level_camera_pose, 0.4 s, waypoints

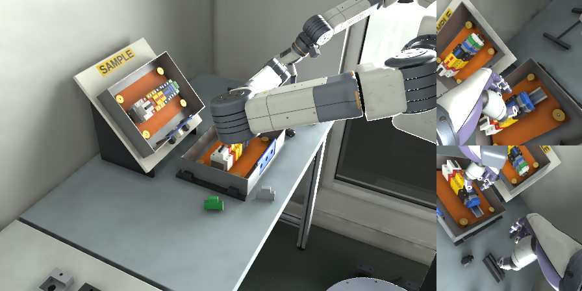R 200 672 1254, 1 100 3, -100 1 6, 42, tips 15 8 124, 15 86 126, 6 43 74, -10 40 66, -22 39 59. L 67 717 1117, 0 100 1, 86 1 -52, 18, tips 14 -22 124, 15 -67 125, 7 -44 63, -10 -42 56, -22 -42 51. Base. Camera 837, 0 59 81, 100 0 0
R550668564501600503400501506042t500500500i500500500m500500500r500500500l500500500 L517679529500600501586501448018t500500500i500500500m500500500r500500500l500500500 B500500500

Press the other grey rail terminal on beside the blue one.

R545675538501600509400500509038t500503500i500497500m500501500r500500501l500500499 L506670509500600501573501432023t501502500i500494500m499501510r500502509l500502505
